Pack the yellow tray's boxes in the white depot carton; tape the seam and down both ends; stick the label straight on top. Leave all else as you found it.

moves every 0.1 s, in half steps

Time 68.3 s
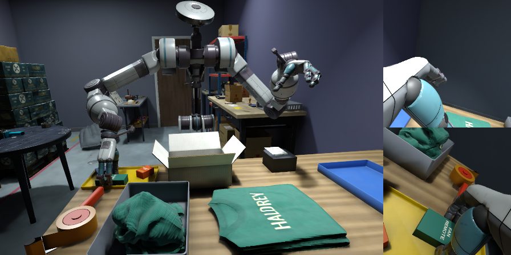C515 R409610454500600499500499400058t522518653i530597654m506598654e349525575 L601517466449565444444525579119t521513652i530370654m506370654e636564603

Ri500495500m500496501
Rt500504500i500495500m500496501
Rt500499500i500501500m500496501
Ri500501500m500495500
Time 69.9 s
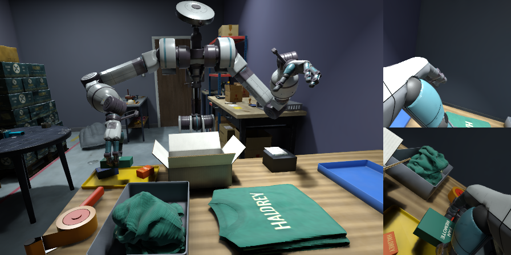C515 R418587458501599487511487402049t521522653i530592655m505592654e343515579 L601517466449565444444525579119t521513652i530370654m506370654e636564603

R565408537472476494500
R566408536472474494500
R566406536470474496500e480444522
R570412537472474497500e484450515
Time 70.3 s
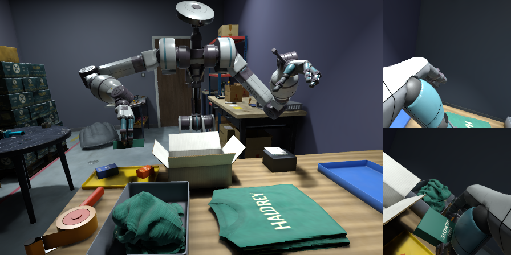C515 R431568465508594467527467410049t521522653i530592655m505592654e339504585 L601517465449565444444525579119t521513652i530370654m506370654e636564603

R575418536473472498500
R580430533475468500500
R585440529476466501500
R588456526479464504500
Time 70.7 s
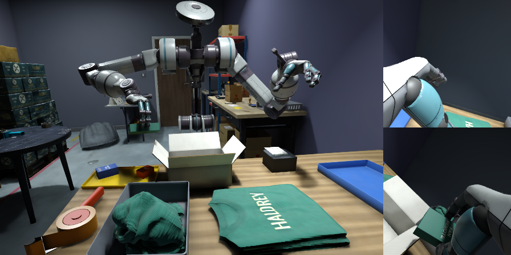C515 R448554471515588454545453425049t521522653i530592655m505592654e338500586 L601517466449565444444525579119t521513652i530370654m506370654e636564603

R589470525483464508500
R590482520484464513500
R592494519486464514500
R592504516487464515500
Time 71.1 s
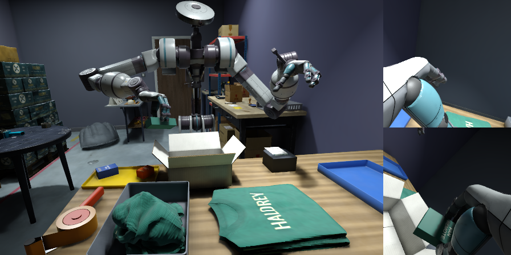C515 R466551475519584449566451444049t521522653i530592655m505592654e341508580 L601517465449565444444525579119t521513652i530370654m506370654e636564602

R592510513489464517500
R592516513491464520500
R592522513493466518500
R590522512494466520500e543520421
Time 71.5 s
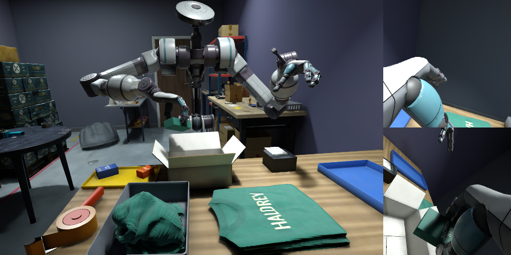C515 R484555477520583448584458465049t521522653i530592655m505592654e348516567 L601517465449565444444525579119t521513652i530370654m506370654e636564602

R589524511494464520500
R583522505500464520500
R574528498508466520500
R561528488514468520500
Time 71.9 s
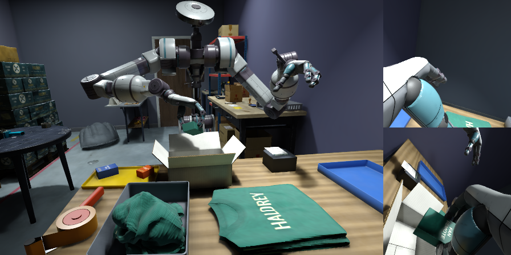C515 R501560478520587454595471486049t521522653i530592655m505592654e358517550 L601517465450565444444525579119t521513652i530370654m506370654e636564603

R548530481521472521500
R537532475527476519500
R527530470530478519500t502513498
R520530469532480519500
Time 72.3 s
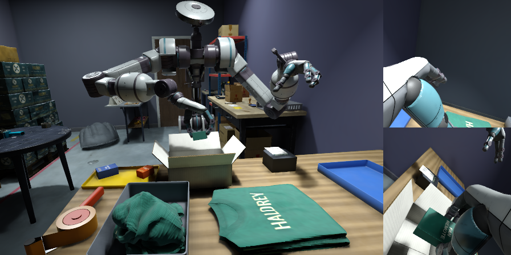C515 R507567474514595473599485499049t522522653i530592655m505592654e369514534 L601517465449565444444525579119t521513652i530370654m506370654e636564603

R517528469532482519500
R514536469534482517500
R516546470534482517500
R513552476525486514500
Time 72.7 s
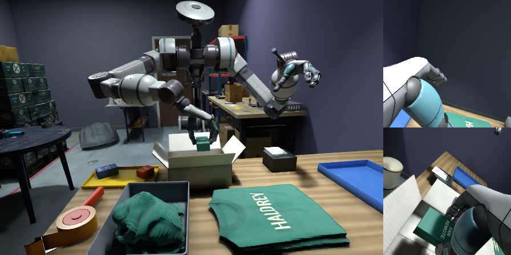C515 R510575469504600497599496510049t522522653i530593655m505592654e383514522 L601517465449565444444525579119t521513652i530370654m506370654e636564603

R509552486514492509500
R501540496t500512498
R499520501501500501500
hold
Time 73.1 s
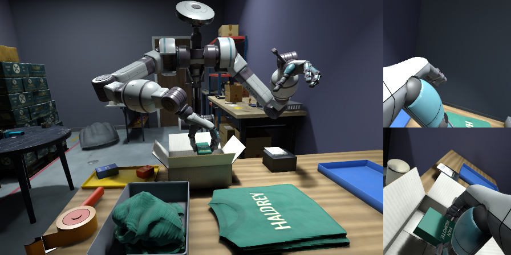C515 R510582468501600501599498512049t522522653i530593655m505592654e389518519 L601517465449565444444525579119t521513652i530370654m506370654e636564603

hold
hold
hold
hold
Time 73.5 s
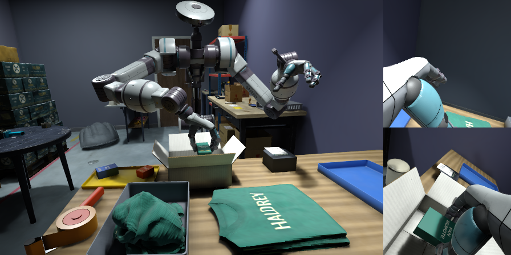C515 R511582468501600501599499512049t522522653i530593655m505592654e389518519 L601517465449565444444525579119t521513652i530370654m506370654e636564603

R497520500499496499500
R494544500500492497500
R496568501501492499500e510526504
R500574500e513526504
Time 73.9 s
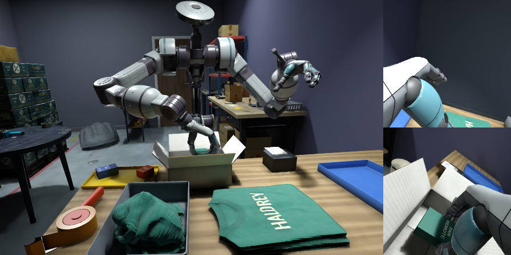C515 R510591468502600501599498516049t522522653i530593655m505592654e390521520 L601517466449565444444525579119t521513652i530370654m506370654e636564603

R501576499e514530506
R500576500e514534509
R500564503e511528509
R500546500e508520506
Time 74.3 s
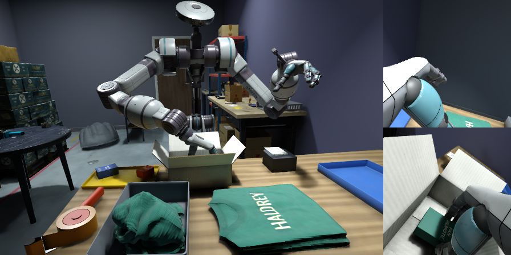C515 R510605468502600501599498516049t522522653i530593655m505592654e393527521 L601517465449565444444525579119t521513652i530370654m506370654e636564603

R500532500e507514504
R499528501t499509499i500494499m501497499e504512504
R501516501t500503500i500498500m500499500e503506503
Rt500499500i500501500m500501500
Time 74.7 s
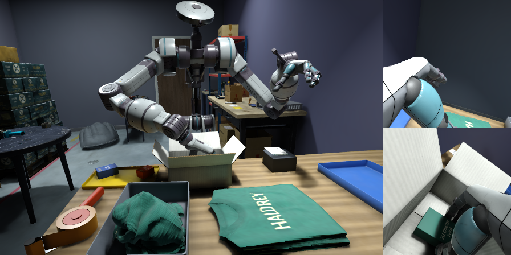C515 R510609468502600501599498516051t522521653i530593655m506592654e394529522 L601517465449565444444525579119t521513652i530370654m506370654e636564603

hold
Ri500501500m500501500
Rt501500500i500501500m500501500
Rt500498500i500503500m500503500
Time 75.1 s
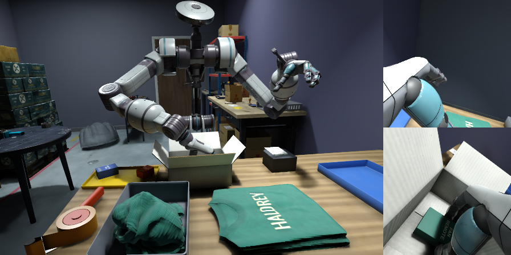C515 R510610468502600501599498516054t522519653i530594655m506594654e394530522 L601517465449565444444525579119t521513652i530370654m506370654e636564603

Rt500495500i500507500m500506500
Rt499495500i500506500m500506500
Rt499497500i500503500
Rt499500500
Rt500501500
hold
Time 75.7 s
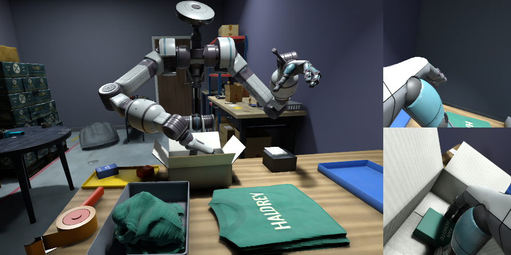C515 R510610468502600501599498516064t521515653i530600655m506600654e394530522 L601517465449565444444525579119t521513652i530370654m506370654e636564603

hold
R500472500
R499442499
R500406497
R496394501500500500500t500498500i500502500m500502500e476450490
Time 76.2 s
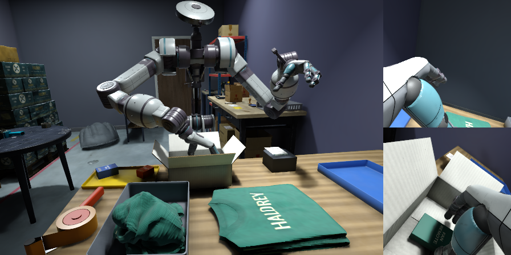C515 R510600468502600501599498516064t521515653i530600655m506600654e392526521 L601517465449565444444525579119t521513652i530370654m506370654e636564603

R477388503500506500500e458442500
R449394502499514501500m500502500
R424410505497520503500
R409420508496524501500
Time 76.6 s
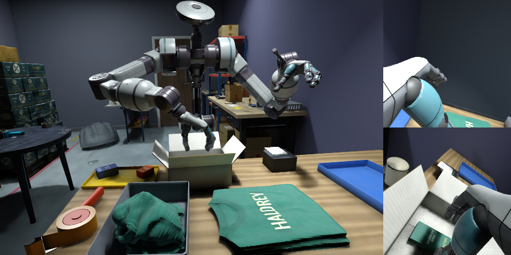C515 R502579468501600499600499508067t521514653i530602655m505602654e381514524 L602517465449565444444525579119t521513652i530370654m506370654e636564603

R401426508496526501500
R398432508497528503500e413444563
R392446508496530504500e417444570
R388462509496532504500e419450580
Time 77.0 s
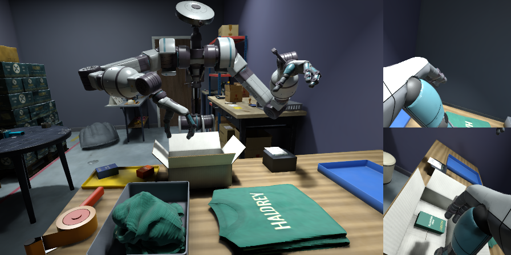C515 R481565470499600495599500488068t521514653i530602655m505602654e363504536 L601517465449565444444525579119t521513652i530370654m506370654e636564603

R383480509494532503500e424462589
R380498509496532504500e429462590
R380516509494532503500
R383526509494532503500
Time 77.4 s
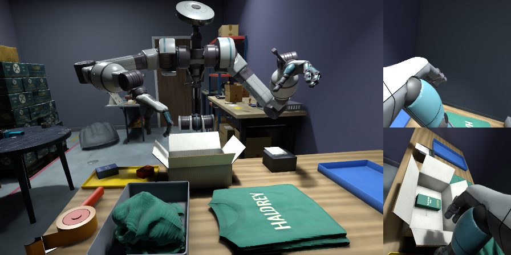C515 R457564471496600492594501466068t521514653i530602655m505602654e349496554 L601517466449565444444525579119t521513652i530370654m506370654e636564603

R385536509496532504500
R387540508496532504500
R388546509494530503500
R388550509493530504500
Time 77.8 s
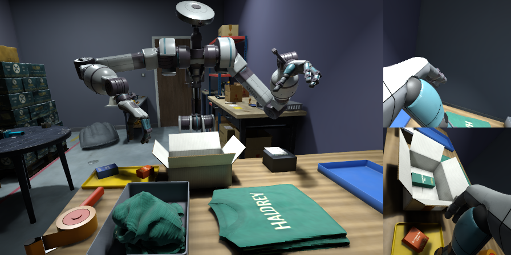C515 R434572473492599490584502447068t521514653i530602655m506602654e340491571 L601517465449565444444525579119t521513652i530370654m506370654e636564603

R391554509493530504500
R392558508496530504500
R395562508496528504500
R398564508496528504500
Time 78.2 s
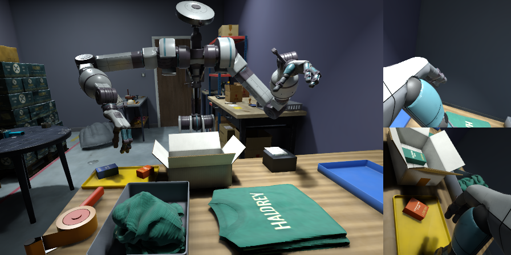C515 R412583475487599489572501430068t521514653i530602655m506602654e336486582 L601517466449565444444525579119t521513652i530370654m506370654e636564603

R405570506494526503500
R414570506494524503500
R443564505497516503500
R473552501
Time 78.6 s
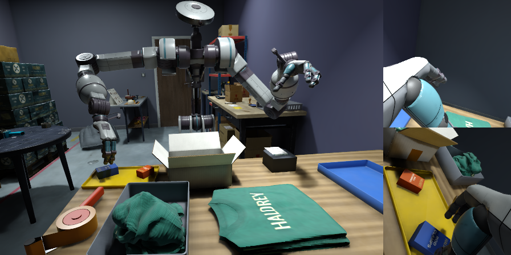C515 R395596476484598488560500420068t521514653i530602655m506602654e335486586 L601517466449565444444525579119t521513652i530370654m506370654e636564603

R496532499499502501500
hold
R501500501
hold
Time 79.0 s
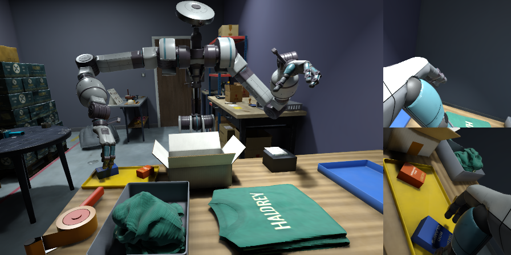C515 R395601476483598488559500419068t521514653i530602655m506602654e336487585 L601517465449565444444525579119t521513652i530370654m506370654e636564602

hold
hold
R500526503
R500548506t500502500i500499500m500498500
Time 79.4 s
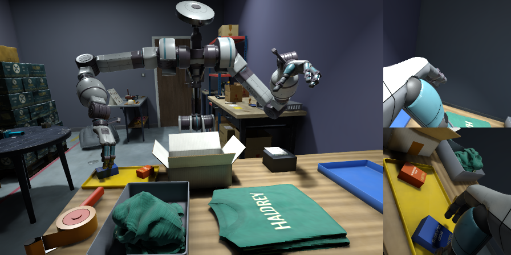C515 R395602476483598488559500419068t521514653i530602655m506602654e336488585 L601517465449565444444525579119t521513652i530370654m506370654e636564603

R500560506t500505500i500495500m500495500
R499548501t500505500
R500528500t500504500i500495500m500495500
Rt500504500i500495500m500495500
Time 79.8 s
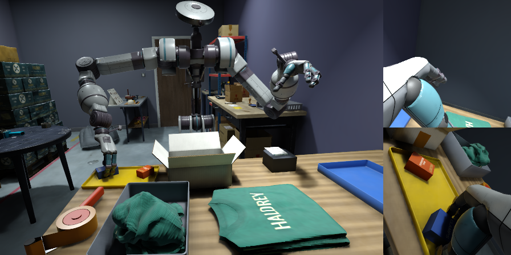C515 R395612477483598488559500419058t522518653i530597655m506597654e337492582 L601517465449565444444525579119t521513652i530370654m506370654e636564603

Rt500504500i500495500m500495500
Rt500504500i500494500m500495500
R500502500t500504500i500499500m500495500
Rt500502500i500498500m500499500
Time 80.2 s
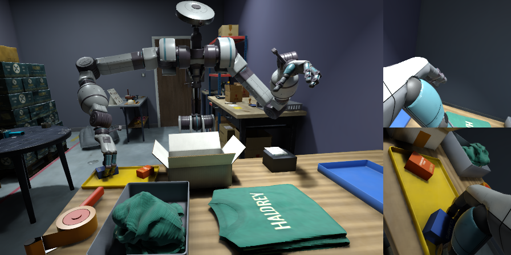C515 R395611477483598488559500419051t522521654i530592655m506592655e337492582 L601517465449565444444525579119t521513652i530370654m506370654e636564603

Rt500507499i500495499m500499499
Rt501512498i500492498m500498499
Rt501513498i500492498m500497499
R500500500t501514498i500491498m500495499
hold
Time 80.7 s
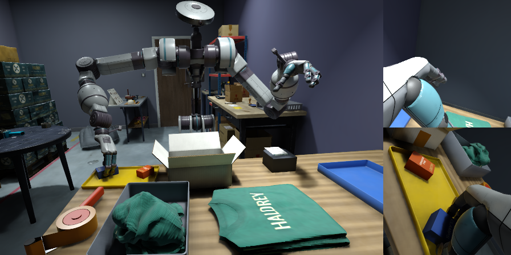C515 R395612477483598488559500419048t522523653i530591654m505592654e337492582 L601517465449565444444525579119t521513652i530370654m506370654e636564603

R500486500
R500460500
R513432496501502499500
R534414495503504497500
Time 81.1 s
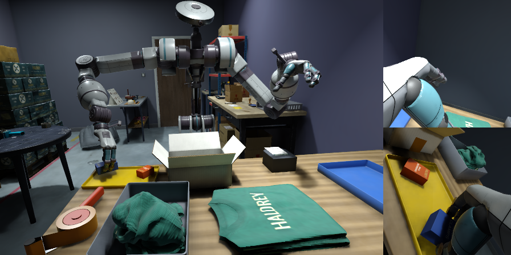C515 R396603476484598488558500419048t522523653i530591654m505592654e336489584 L601517465449565444444525579119t521513652i530370654m506370654e636564602

R561410488504506493500
R578414482506510489500
R589422479507512487500e507502473
R593426478509512489500e512506460
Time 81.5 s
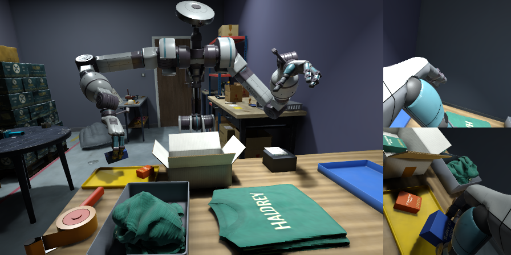C515 R412587474490599493553500415048t522523653i530591654m505592654e337488582 L601517465449565444444525579119t521513652i530370654m506370654e636564603

R593424478509512489500e513512459
R595428482510512490500e516518453
R598430485509512492500
R599428484509510494500
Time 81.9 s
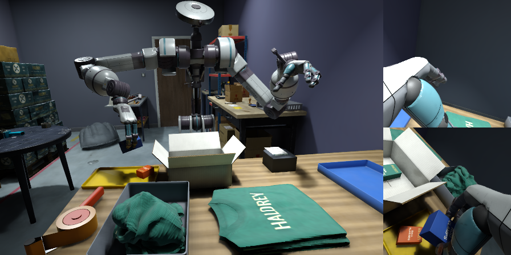C515 R431572470496600500545502411048t522523653i530591654m505592654e340491573 L601517465449565444444525579119t521513652i530370654m506370654e636564603

R602434487507510496500
R605436487509512497500
R608446489507512499500
R612454488506514503500e559528403
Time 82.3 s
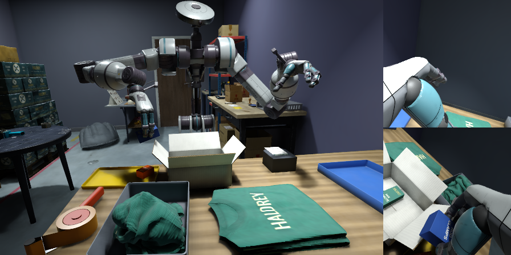C515 R452560468498600505538506408048t522523653i530591654m505592654e347496558 L601517465449565444444525579119t521513652i530370654m506370654e636564603

R616474492504516507500e570532394
R620494494501518510500e584540389
R617528497498520513500e595554395
R607554498491520517500e602562405
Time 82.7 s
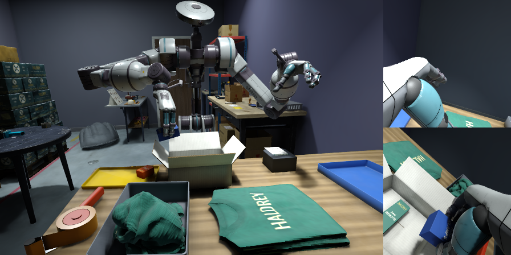C515 R475561467492599507525509403048t522523653i530591654m505592654e363504537 L601517465449565444444525579119t521513652i530370654m506370654e636564603

R589576499486520520500e601566423
R569598502483520520500e591572444
R544596502484514515500e570564468
R521580502490508510500e540546489
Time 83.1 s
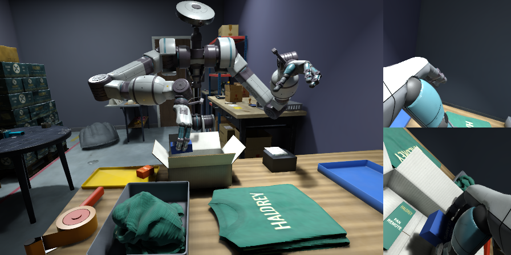C515 R487579466480598499513501401048t522523653i530591654m505592654e381517525 L602517465449565444444525579119t521513652i530370654m506370654e636564602

R504554501e517526500
R499524501
hold
R501500501
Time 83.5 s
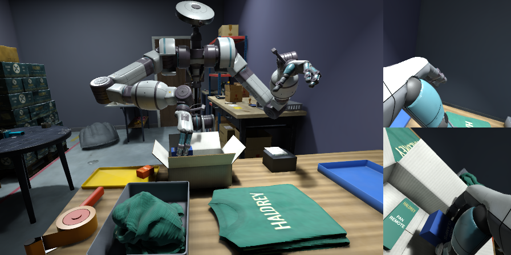C515 R487584466479598498512500401048t522523653i530591654m505592654e383521525 L601517465449565444444525579119t521513652i530370654m506370654e636564603

hold
hold
hold
R497520497500500497500
R496542493501500496500
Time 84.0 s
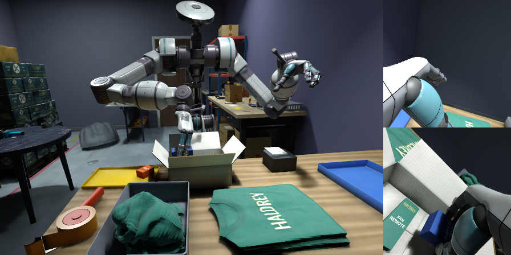C515 R487585466480598498512500401048t522523653i530591654m505592654e383521525 L601517465449565444444525579119t521513652i530370654m506370654e636564603

R496564496503500497500
R499570496e504524510
R500576500e507526510
R500574500e507526510
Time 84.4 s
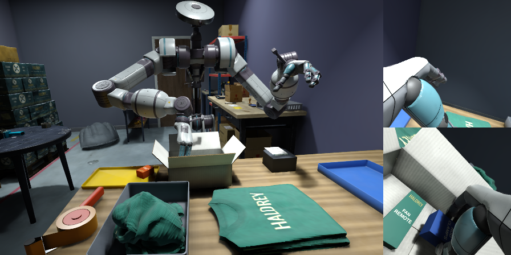C515 R487598465481598499512501401048t522523653i530591654m505592654e384526527 L601517465449565444444525579119t521513652i530370654m506370654e636564603

R500562503
R500546500
R500532500
R500526500t500510498i500493499m501497499
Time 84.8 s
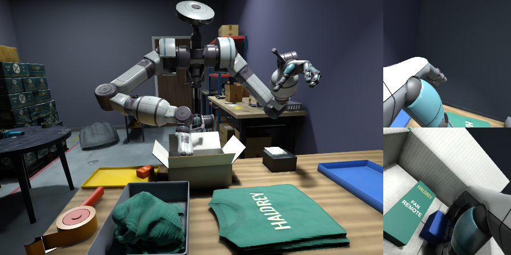C515 R487609465481598499512501401048t522522653i530591654m505592654e386531529 L601517465449565444444525579119t521513652i530370654m506370654e636564603

R499516501t500504500i500498500m500499500
Rt500501500i500501500m500501500
Rt501500500i500501500m500501500
Rt501499500i500501500m500501500
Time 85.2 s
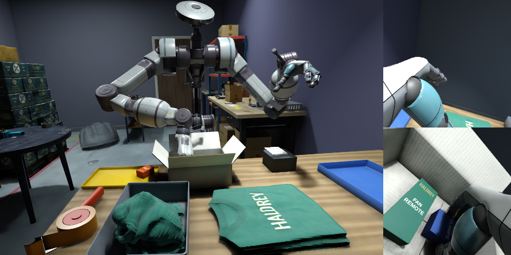C515 R487611465481598499512501401051t521521653i530593654m506593654e386532529 L601517465449565444444524579119t521513652i530370654m506370654e636564603

Ri500501500m500501500
Rt500498500i500503500m500503500
Rt500495500i500506500m500506500
hold
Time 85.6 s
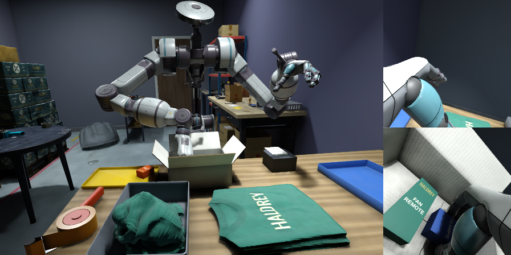C515 R487611466481598499512501401057t522519653i530596654m506596654e386532529 L601517466449565444444525579119t521513652i530370654m506370654e636564603

Rt500498500
hold
hold
hold
R500474500
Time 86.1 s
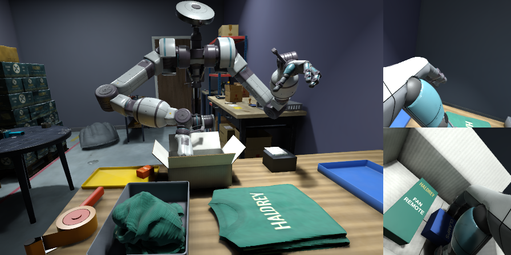C515 R487611466481598499512501401062t522516653i530599654m506599654e386532529 L601517465449565444444525579119t521513652i530370654m506370654e636564603

R500442500e490472490
R501406499e485458484
R497390500t500499500i500502500m500501500e483452486
R486382506497500500500t500495500i500505500m500505500e470452496
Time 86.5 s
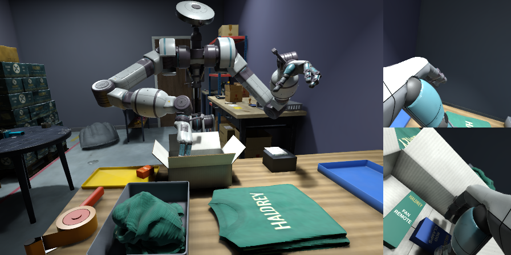C515 R486592466482598498512501401063t522516653i530600654m506600654e383525527 L601517465449565444444525579119t521513652i530370654m506370654e636564603

R472380511492502497500t500492500i500508500m500508500e458450508
R452392519489508494500t500490500i500510500m500510500e443452525
R436402524486514491500e433454541
R422418521486522486500e426458556
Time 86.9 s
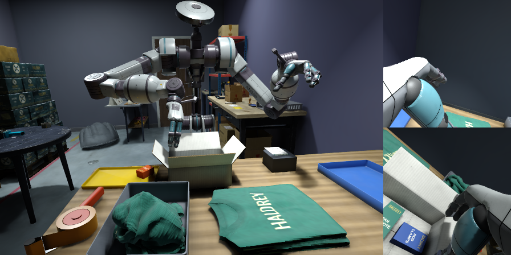C515 R477571469486599490506491401084t522506653i530610654m506610654e373515531 L601517465449565444444525579119t521513652i530370654m506370654e636564603

R414442521490530482500e425466566
R411460518493534479500e429470570
R414468515495534477500e436470569
R416476515497534477500e442470569
